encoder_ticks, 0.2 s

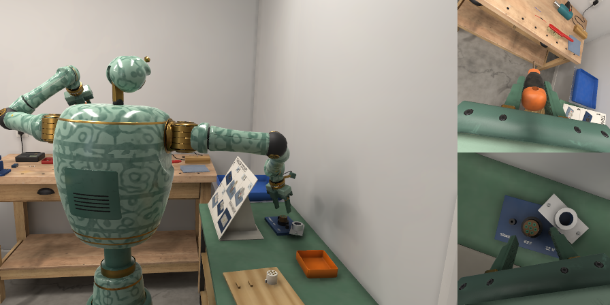R joints 87 84 -114 90 83 -56 -106, 400 -598 99, 25 -23 -94, -64 -77 1, 58. L joints 85 71 -36 130 132 -132 130, 403 328 489, 65 -1 -76, 38 -86 33, 32. Torso joints 430. Base. Camera -1176 -581 686, 97 15 -21, 16 -99 4
3032,3007,753,3077,2996,1415,837,58,3017,2851,1642,3529,3549,548,3530,32,430,0,0,2048

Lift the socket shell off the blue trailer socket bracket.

3025,3005,755,3076,3000,1439,771,58,3017,2851,1642,3529,3548,548,3530,0,430,0,0,2048
